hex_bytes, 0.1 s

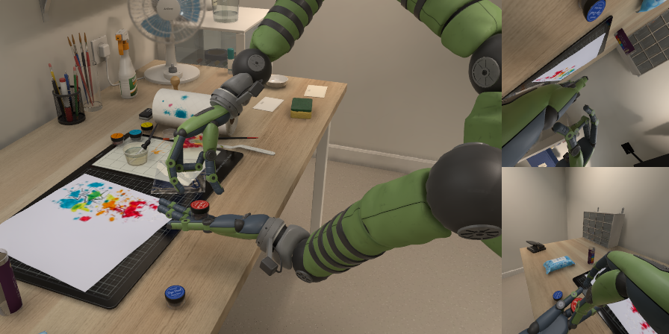R -90 486 775, 1 86 -51, -94 -16 -30, 34, tips 16 6 146, 15 77 144, 6 34 80. L -89 454 761, -52 -81 26, 73 -58 -37, 31, tips 62 -122 85, 27 -162 112, 4 -174 118. Camera 646, 0 50 87, 100 -1 0

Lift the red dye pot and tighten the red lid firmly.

8008087F980A81C71EB648008008008008008008008008008108047FE7F48157F1BCB800800800800800800800800800
